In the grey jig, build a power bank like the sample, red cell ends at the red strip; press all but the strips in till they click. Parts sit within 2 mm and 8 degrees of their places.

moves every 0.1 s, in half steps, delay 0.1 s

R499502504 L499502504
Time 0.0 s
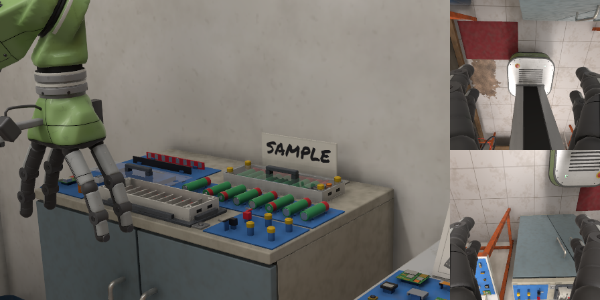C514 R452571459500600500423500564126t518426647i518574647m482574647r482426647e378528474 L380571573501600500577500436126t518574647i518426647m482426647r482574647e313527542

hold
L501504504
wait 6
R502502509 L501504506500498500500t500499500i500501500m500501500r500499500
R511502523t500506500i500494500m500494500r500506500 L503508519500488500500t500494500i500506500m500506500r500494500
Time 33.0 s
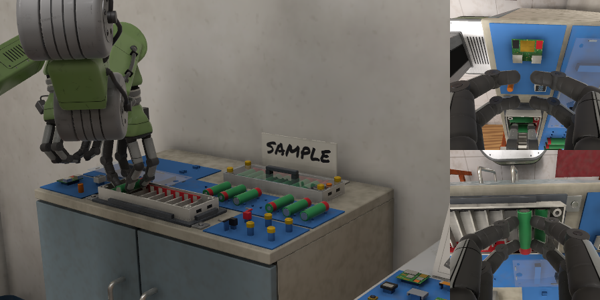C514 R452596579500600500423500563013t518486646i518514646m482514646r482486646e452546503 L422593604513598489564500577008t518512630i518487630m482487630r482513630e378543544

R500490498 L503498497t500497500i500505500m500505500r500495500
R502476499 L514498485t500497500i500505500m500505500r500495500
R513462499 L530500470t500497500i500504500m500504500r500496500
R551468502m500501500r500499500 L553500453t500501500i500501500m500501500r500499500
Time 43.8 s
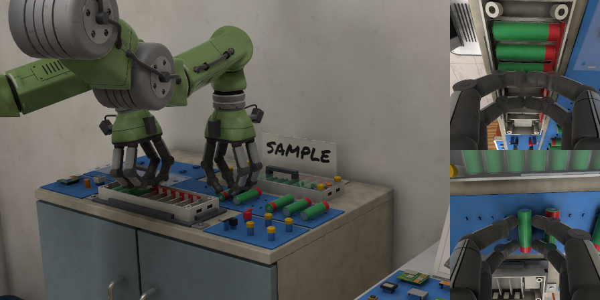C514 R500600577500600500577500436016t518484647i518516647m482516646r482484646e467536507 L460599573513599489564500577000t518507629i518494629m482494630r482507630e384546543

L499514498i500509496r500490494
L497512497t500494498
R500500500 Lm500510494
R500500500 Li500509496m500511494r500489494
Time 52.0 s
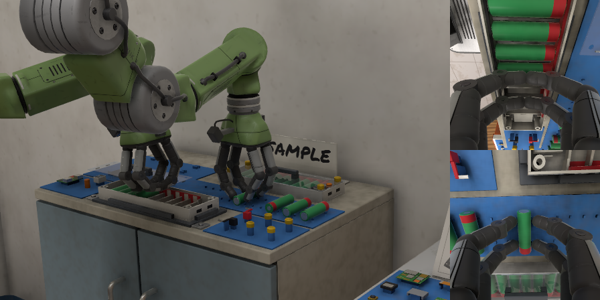C514 R506600570500600500423500564019t518482646i518518646m482517646r482483646e468544504 L465599569513599489564500577000t518507629i518495629m482494630r482506630e387547543

L495512497
hold
Lr500490494
Lt500494498i500510496m500511494
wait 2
R498500501
Lr500489494
hold
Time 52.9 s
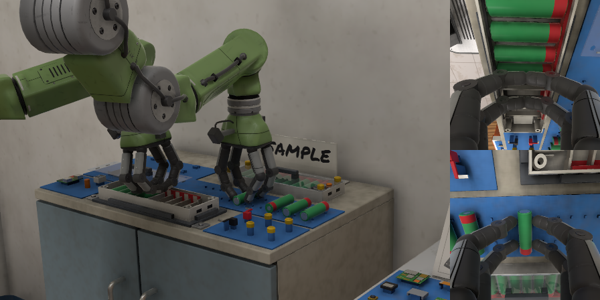C514 R507601570500600500423500564019t518482646i518518646m482517646r482483646e468544504 L465600569513599490564499577000t518506628i518495628m482494630r482506630e387547543

hold
Rt500504500i500495500m500496500r500504500 L495496497
L492480500
Rt500504500r500504500 L475468517
Rt500502499i500497499r500503499 L454466538
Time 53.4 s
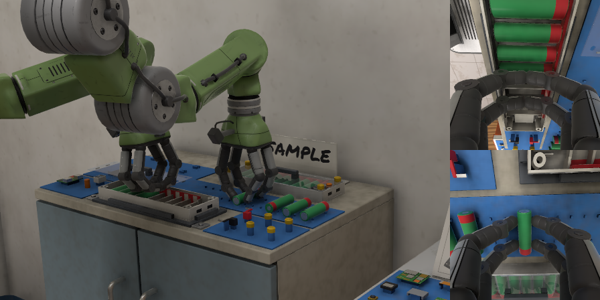C514 R507601571500600500423500564015t518484647i518516647m482516646r482484647e468544504 L464598569513599489564500577000t518506630i518495629m482494630r482506630e387546543

Rt500506497i500490496m500491496r500509496 L433480554
Rt500510496i500484493m500485494r500515494 L423492563
R498498500t500511496i500483493m500484493r500515494 L425498562
R500494500t500510496i500484493r500515494 L433498554
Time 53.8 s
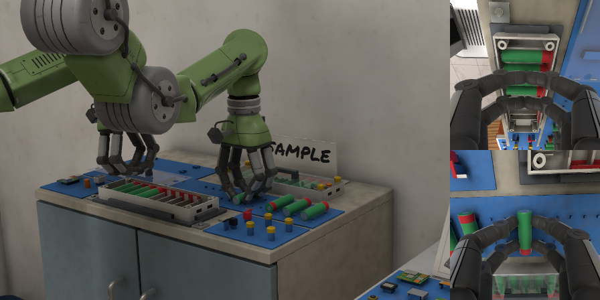C514 R506601570500600500423500564013t518485646i518514646m482515646r482486646e468544504 L451593580514598489564500577000t518506630i518495630m482494630r482506630e381545542

R500482500 L451498540t500496498i500507497m500508496r500492496
R496466499 L469500527t500499500i500501500m500503499r500497499
R476450496 L483500512t500500499i500501499
R453444497 Lt500500499m500502498r500498498
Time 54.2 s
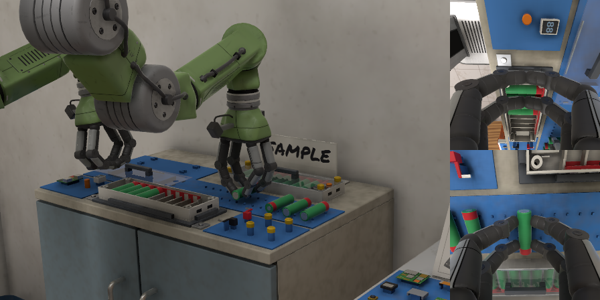C514 R506597571500600500423500564013t518486646i518514646m482514646r482486646e468543504 L440593590514598489564500577000t518507630i518495630m482494630r482506631e379545542

R423464496
R398488496
R388498495
R388500495
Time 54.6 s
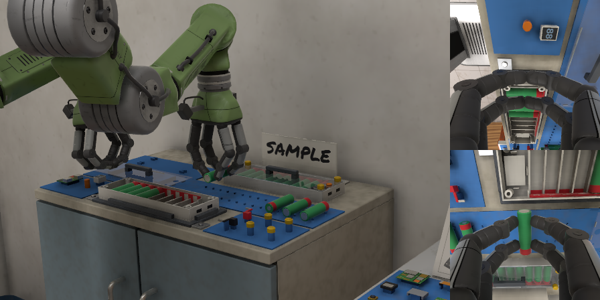C514 R491589570501600500423500564013t518486646i518514646m482514646r482486646e462544500 L439593590513598489564500577000t518508630i518495630m482494630r482506630e379545542

R396502495
R411504495 Lr500498499
R441514496
R470522497
